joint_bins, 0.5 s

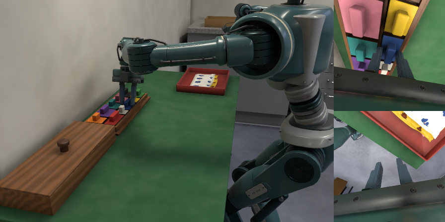R joints 94 82 -86 130 -85 95 -21, 328 -324 139, 0 1 -100, 93 -36 0, 31. L joints 83 34 -90 78 79 -99 -24, 521 242 49, -11 24 -97, -93 -37 1, 31. Torso joints 316. Base. Camera -250 1059 490, 54 -75 -40, -81 -58 0

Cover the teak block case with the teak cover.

128 128 128 128 128 128 128 72 142 151 139 146 136 112 120 78 128 128 128 128
